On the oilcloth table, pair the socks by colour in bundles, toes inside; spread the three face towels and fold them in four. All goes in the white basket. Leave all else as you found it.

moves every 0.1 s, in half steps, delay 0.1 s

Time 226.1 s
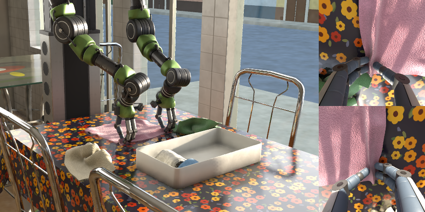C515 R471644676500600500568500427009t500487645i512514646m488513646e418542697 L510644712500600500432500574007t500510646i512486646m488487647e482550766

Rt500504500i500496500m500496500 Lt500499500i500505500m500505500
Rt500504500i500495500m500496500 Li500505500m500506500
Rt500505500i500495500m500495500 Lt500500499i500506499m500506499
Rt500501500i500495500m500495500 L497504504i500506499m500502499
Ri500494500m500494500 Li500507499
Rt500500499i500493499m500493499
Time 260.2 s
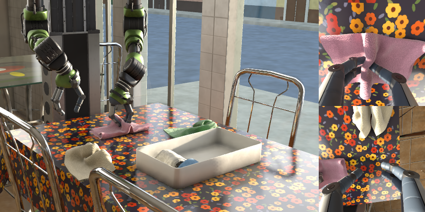C515 R420613665499600500417499444042t500470645i512529647m488529646e376549735 L463639711500600500417500444005t500501642i512480645m488478645e473548800

L504430501
L504430499
L505430497
L507430495
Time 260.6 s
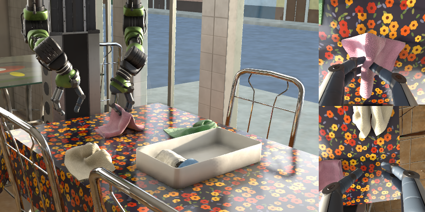C515 R420613665499600500417499444042t500470645i512529647m488529646e376548735 L464626711499600500417500444005t500501642i512480645m488478645e472547803

L509432494
L514432491
L519434488
L526438483
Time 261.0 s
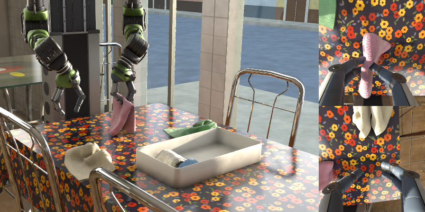C515 R420613665499600500417499444042t500470645i512529647m488529646e376548735 L466615710499600500417500444005t500501642i512480645m488478645e471547804

L531442478
L536448475
L539450471
L542456468
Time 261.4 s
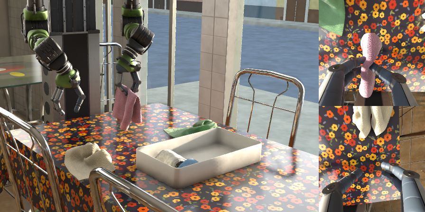C515 R420613665499600500417499444042t500470645i512529647m488529646e376548735 L472605706499600500417500444005t500501642i512480645m488478645e470548801

L544458466
L548462467
L552466468
L554470468
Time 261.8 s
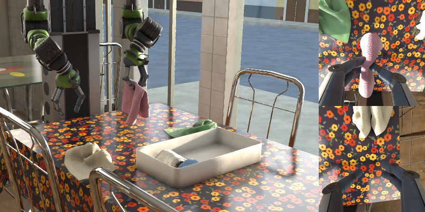C515 R420613665499600500417499444042t500470645i512529647m488529646e376548735 L481597699499600500417500444005t500501642i512480645m488478645e470550791

L556474469
L558474469
L557478471
L559480472
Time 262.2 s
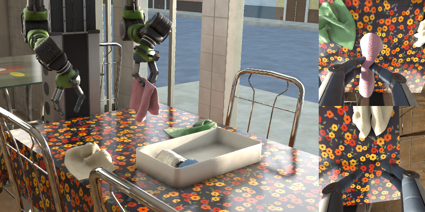C515 R420613665499600500417499444042t500470645i512529647m488529646e376548735 L490593694499600500417500444005t500501642i512480645m488478645e472551784

L559484474
L556488475
L552490478
L543494482
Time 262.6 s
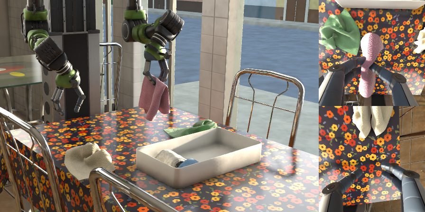C515 R420613665499600500417499444042t500470645i512529647m488529646e376548735 L500590689499600501417500444005t500501642i512480645m488478645e476551775

L531496488
L518498494
hold
hold
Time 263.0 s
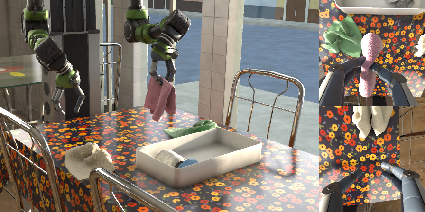C515 R420613665499600500417499444042t500470645i512529647m488529646e376548735 L505590687499600501417500444005t500501642i512480645m488478645e478550770

hold
hold
hold
L497500504
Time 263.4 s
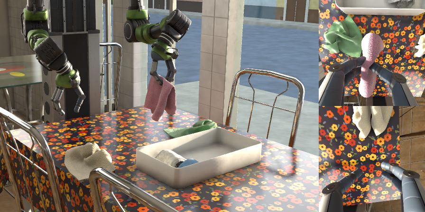C515 R420613665499600500417499444042t500470645i512529647m488529646e376548735 L505590686500600500417500444005t500501642i512480645m488478645e479550770

hold
hold
hold
hold
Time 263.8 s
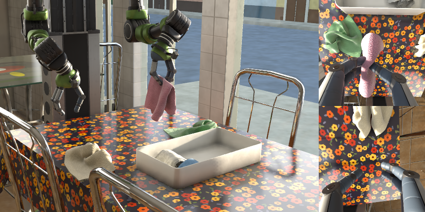C515 R420613665499600500417499444042t500470645i512529647m488529646e376548735 L505590687500600501417500444005t500501642i512480645m488478645e478550770

hold
hold
hold
hold
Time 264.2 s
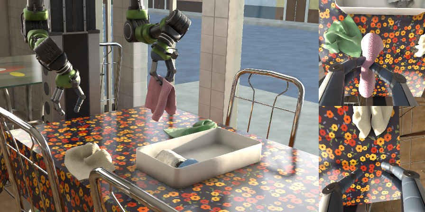C515 R420613665499600500417499444042t500470645i512529647m488529646e376548735 L505590687500600501417500444005t500501642i512480645m488478645e478550770

hold
hold
hold
hold
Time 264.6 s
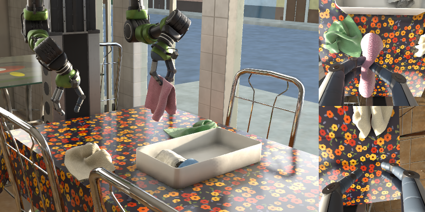C515 R420613665499600500417499444042t500470645i512529647m488529646e376548735 L505590687500600501417500444005t500501642i512480645m488478645e478550770

hold
hold
hold
hold
hold
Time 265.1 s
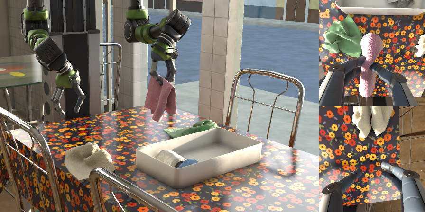C515 R420613665499600500417499444042t500470645i512529647m488529646e376548735 L505590687500600500417500444005t500501642i512480645m488478645e478550770

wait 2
R502500502 L513498505
R504500503 L531496507500500498500
R509502504 L556494508501500496500
R513502505 L572494509503500495500
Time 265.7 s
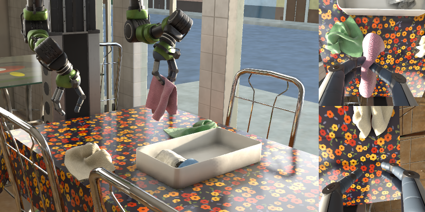C515 R421613665499600500417499444042t500470645i512529647m488529646e375548735 L508590687500600501417500444005t500501642i512480645m488478645e479550770

R515504507500502498500 L582494507503500495500
R517504508 L587496506503500495500
R517506508 L587496504503500495500i500520493
R519506508500502500500 L585496504504500493500
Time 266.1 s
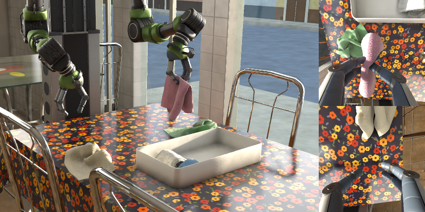C515 R424614666500600500417500445042t500470645i512529647m488529646e375548735 L523589688503600502417504444005t500501642i512480645m488478645e484549765

R519506508 L586496500504500493500
R521506508500504500500 L586496498504500493500
R521506508 L585498495504500493500
R523508509498504498500 L585498495504500493500
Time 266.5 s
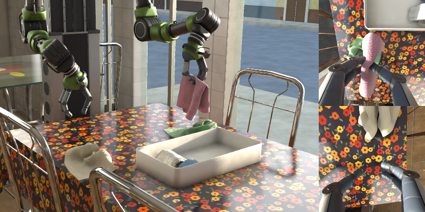C515 R427615667499600500416500446042t500470645i512529647m488529646e374549734 L538589688507600505418508444005t500501642i512480646m488478645e491547759

R523508509 L585498493506500491500
R523508509500504498500 L586498491506500491500
R523508509 L584498489506500491500
R523508509500504500500 L583498487504500491500
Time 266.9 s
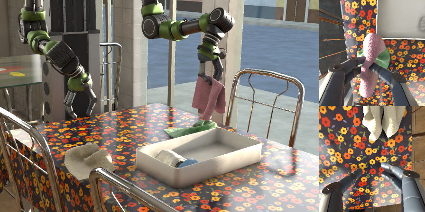C515 R431616668500600500415500448042t500470645i512529647m488529646e373549733 L554589686511599508418514444005t500501642i512480646m488478645e500544753

R523508509 L583500483504500491500t500481488
R523508509 L583500483504500491500
R525510509500502500500 L582502480506500491500
R525510509500504500500 L582502480506500491500
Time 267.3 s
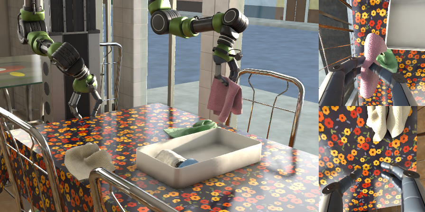C515 R436618669500600500414500449042t500470645i512529647m488529646e372549731 L569589683516598511419519444005t500501642i512479646m488478645e509538746

R527510510 L581504476506500491500
R529512510500504498500 L581506474504500491500
R534514511500506498500 L578508471503500486500
R538516512500506498500 L574512469501500484500
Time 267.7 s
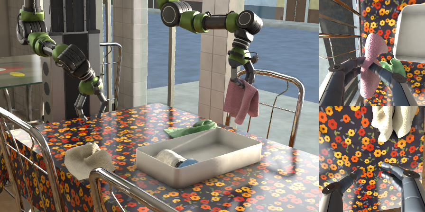C515 R441620671500600500413500451042t500470645i512529647m488529646e372549729 L584591679521597514420525445005t500501642i512479646m488478645e519529738

R546518514500508500500 L564524467498500481500
R550520515500508500500 L554536464496500481500
R550520515498508500500 L539550469494500480500
R542518513498508498500 L528554475492500482500
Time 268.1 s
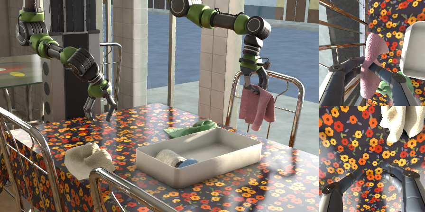C515 R449624673500600500411500455042t500470645i512529647m488529646e373550725 L596596673531594514424533445004t500500642i512479646m488478645e527519731

R532514511500506498500 L513550484489500483500
R525508507500504498500 L506538491489500485500
R513504505 L501522496492500490500
hold
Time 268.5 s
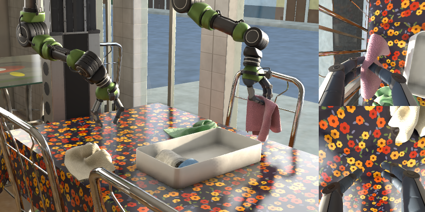C515 R455626675500600500409500458042t500470645i512529647m488529646e375550722 L599604670539591509427537443004t500500641i512479646m488478645e530514728

hold
hold
hold
hold
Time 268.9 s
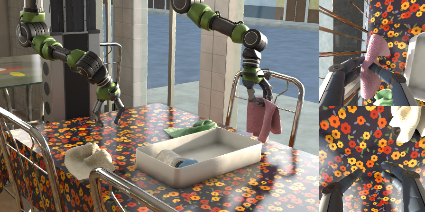C515 R456626675500600500409500458042t500470645i512529647m488529646e375550722 L599605669541591508427537442004t500500641i512479646m488478645e529515729

L495496503
R496500501 L495494503
hold
hold
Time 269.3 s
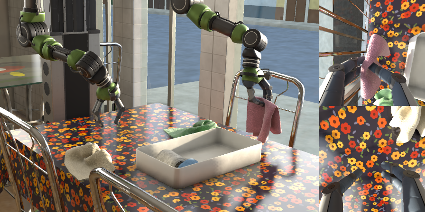C515 R456626675500600500409500458042t500470645i512529647m488529646e375550722 L599605669541591508427537442004t500500641i512479646m488478645e529516729

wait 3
R498498502
Le495510503
hold
Re500518500 L495496503e490532508
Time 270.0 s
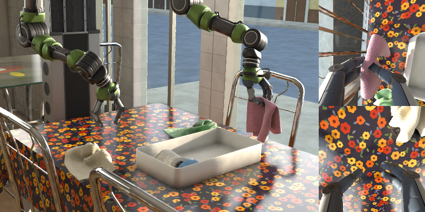C515 R456626675500600500409500458042t500470645i512529647m488529646e375550722 L599605669541591508427537442004t500500641i512479646m488478645e529516729

R500496500e500522500 Le490536508
Re498530502 Le490546508
Re498532502 Le491546506
R498498502e498536502 L498496502e492548507
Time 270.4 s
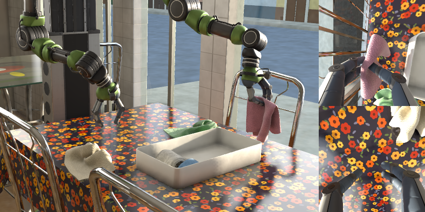C515 R456626675500600500409500458042t500470645i512529647m488529646e375554723 L599605670541591508427537442004t500500641i512479646m488478645e527523731

Re498542502 Le492552507
Re498546502 Le493554505
Re500548500 Le495556503
Re500550500 Le495554503
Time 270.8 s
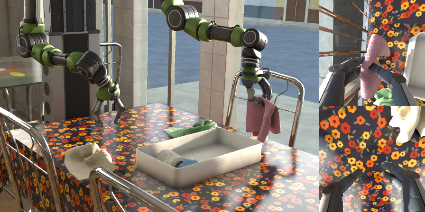C515 R456626675500600500409500458042t500470645i512529647m488529646e374561723 L599605670541591508427537442004t500500641i512479646m488478645e525532732

Re502552498 Le498554502
Re502552498 Le498554500
Re505554497 Le500552500
Re505554495 Le500550498
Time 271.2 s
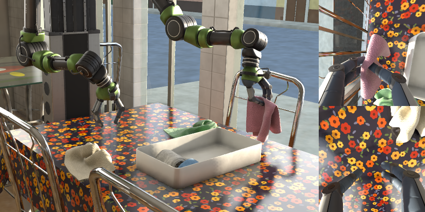C515 R456626675500600500409500458042t500470645i512529647m488529646e373570724 L599604670541591508427537442004t500500641i512479646m488478645e524543733

Re505554495 Le503550496
Re508554493 Le503548496
Re508554493 Le503546495
Re510554492 Le505546495
